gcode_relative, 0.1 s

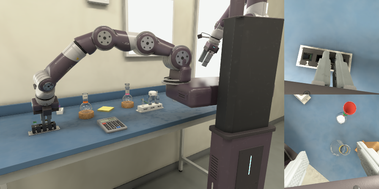R 315 -140 283, 32 27 -91, 90 -40 20, 94. L 211 750 50, 50 13 -86, 25 -97 0, 12. Base. Camera -691 616 348, 92 -33 -22, -34 -94 0

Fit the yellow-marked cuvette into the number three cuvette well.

T2 G91 G1 X0.0 Y0.1 Z1.4 A0.0 B0.0 C0.0 S7.8
